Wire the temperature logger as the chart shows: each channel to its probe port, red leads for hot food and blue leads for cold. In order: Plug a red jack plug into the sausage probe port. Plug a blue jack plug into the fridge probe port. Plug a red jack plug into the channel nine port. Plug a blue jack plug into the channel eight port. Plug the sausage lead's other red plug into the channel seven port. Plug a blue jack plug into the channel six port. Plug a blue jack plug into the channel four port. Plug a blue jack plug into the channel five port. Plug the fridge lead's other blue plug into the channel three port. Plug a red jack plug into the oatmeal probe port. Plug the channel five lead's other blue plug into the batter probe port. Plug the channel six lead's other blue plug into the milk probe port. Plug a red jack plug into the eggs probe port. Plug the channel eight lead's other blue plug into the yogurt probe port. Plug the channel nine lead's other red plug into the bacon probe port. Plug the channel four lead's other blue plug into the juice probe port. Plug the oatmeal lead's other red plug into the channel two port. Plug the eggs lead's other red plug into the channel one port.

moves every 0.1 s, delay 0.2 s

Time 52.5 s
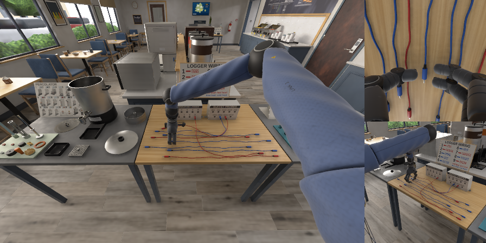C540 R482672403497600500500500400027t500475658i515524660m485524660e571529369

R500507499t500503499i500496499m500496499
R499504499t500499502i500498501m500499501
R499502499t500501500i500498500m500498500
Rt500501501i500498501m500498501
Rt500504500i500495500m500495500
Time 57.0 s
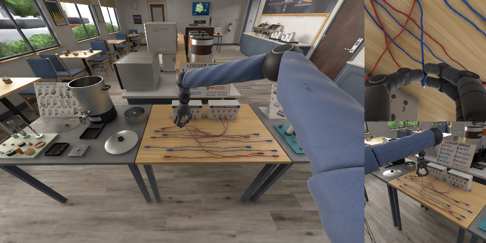C540 R501658430497600504414500449001t500485659i515506661m485512661e586532367

R522510529501524500500
R517515531501517500500
R509518528e481517506
R502516522501502499500
R499511515
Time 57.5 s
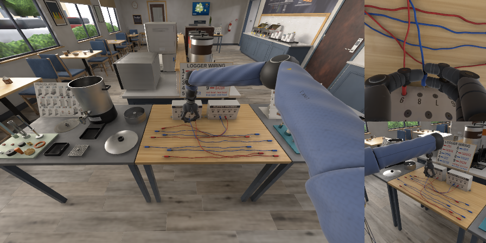C540 R514662446499600505400499498001t500485659i515506661m485512661e586541368

R499506508
R499503503
hold
hold
hold
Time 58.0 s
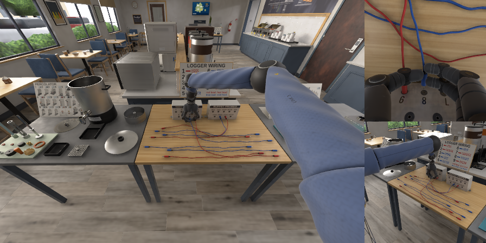C540 R515668453500600505400500500001t500485659i515506661m485512661e580545369

hold
R500498500
R499498502
R499498503
R498498503
R499498503
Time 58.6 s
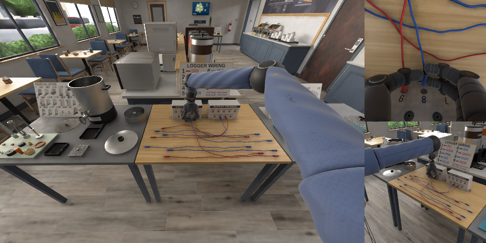C540 R514668454500600506400500499001t500485659i515506661m485512661e580545370

R499499503
R499499503
R499498503
R499498503
hold
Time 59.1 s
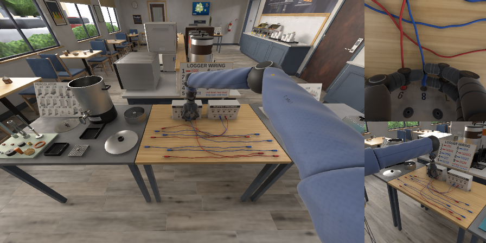C540 R514668456500600505400500499001t500485659i515506661m485512661e578546370

hold
R500498501
R500498503
R500498505
R500498506
R500498506
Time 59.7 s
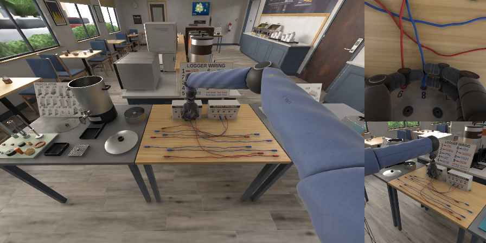C540 R514668458500600506400500499001t500485659i515506661m485512661e576546370

R500498507
R500498507
R500498504
R500498500t500518488i500485490m500484491
R500498498
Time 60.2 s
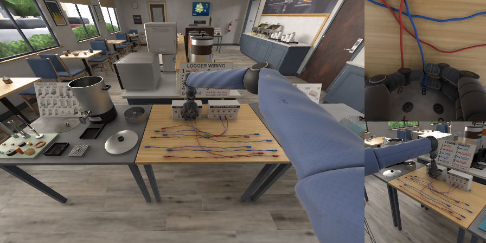C540 R514668460500600505400500499001t500486659i515507661m485512661e574547371

R500498497
R500498499
R500498501
R500498502t500515490i500488492m500486492
R500498501t500506495i500498496m500495496
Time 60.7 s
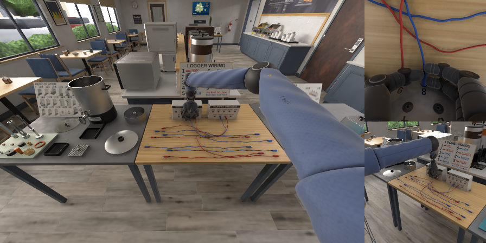C540 R514668459500600505400500499001t500486659i515506661m485512661e575547370

R500498500t500497498i500509498m500504498
Rt500494499i500512499m500507499
Rt500493501i500512500m500507500
Rt500493502i500507501
Rt500496501i500501500m500501500
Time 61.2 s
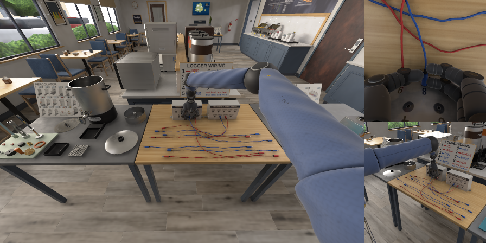C540 R514668460500600506400500500007t500484657i515513659m485515659e575547371

R499493496t500493501i500502500m500502500
R499484492m500502500
R496476482500497500500t500498500
R491473470500491500500t500502500e517478495
R483478467500481500500t500498500i500505500m500505500
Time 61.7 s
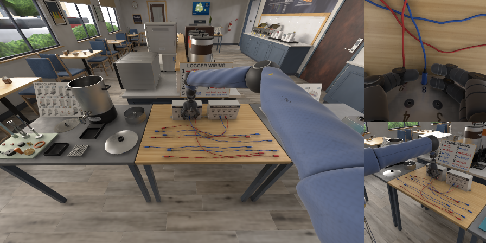C540 R514665458500600506400500499023t500475659i515521660m485520660e577545370

R476487471499472499500t500498500
R471495476499467499500
R469498480499466499500
R469498482499466500500e480491502
R468498483499466500500e476490502
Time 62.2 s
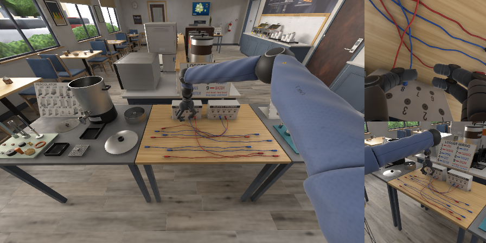C540 R505657444499600506408501461029t500473659i515525660m485525660e580534369

R466498486499466499500e471491502
R465497491500466499500e466492502
R464498496500466500500
R465498501500466500500
R464501505500466499500
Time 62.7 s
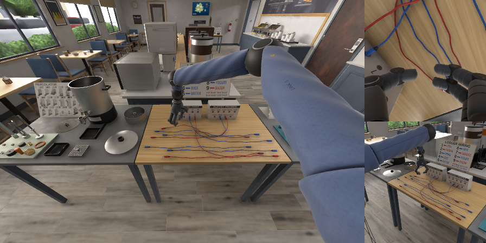C540 R487657437497600503450501413030t500473659i515526660m485526660e567527369

R464507505500467499500
R469515502500474500500
R478522499501485500500
R486522497501493500500
R490517497
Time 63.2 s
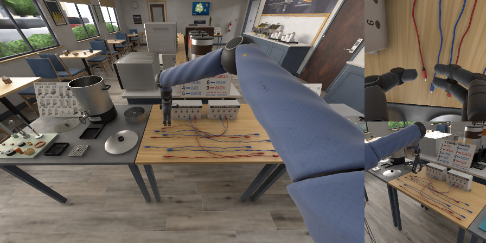C540 R469660438497600499508500400030t500473659i515526660m485526660e546527369

R494510498
hold
hold
hold
R499499499
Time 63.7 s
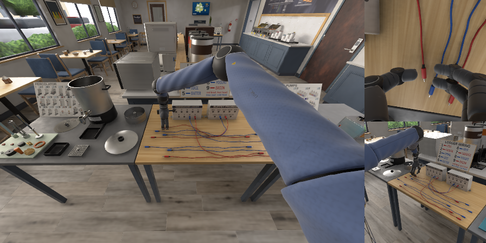C540 R465668438497600500514500401030t500473659i515526660m485526660e541533369

R498504500500497500500
R498509500500494500500t500504500i500496500m500496500
R498511500500493500500t500504499i500499500m500498499e493517502
R499511500500494499500t500507497i500496498m500496498e496519502
R500510500500496500500t500500499i500499500m500499500e498519502
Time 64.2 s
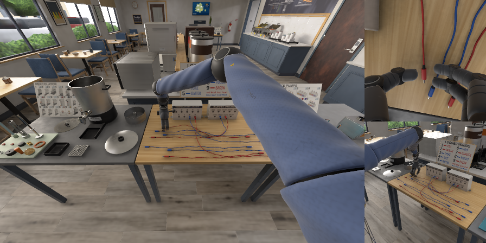C540 R464671438496600499520500402027t500475659i515524660m485524660e540534370

R499507499t500502499i500497499m500497499e497515501
R500503499t500504498i500495498m500495498e498512501
R499501499t500499500i500499500m500499500
Rt500504499i500496499m500496499
Rt500502503i500498502m500497502
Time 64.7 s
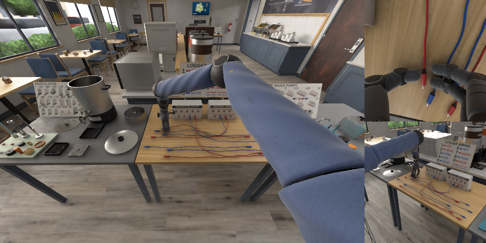C540 R464675438496600499525500403017t500480656i515520658m485519658e540541370

Ri500497502
Rt500502502i500497502m500497502
Rt500504500i500495500m500496500
Ri500495500m500495500
Rt500504500i500495500m500495500
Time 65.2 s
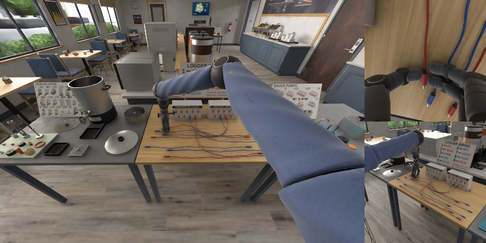C540 R464676438496600499525500403011t500483659i515517660m485516660e540541371

Rt500504500i500495500m500495500
Rt500499500i500495500m500500499
Rt500501498i500499499m500497498
Rt500508495i500495497m500492496
Rt500514491i500491494m500488494
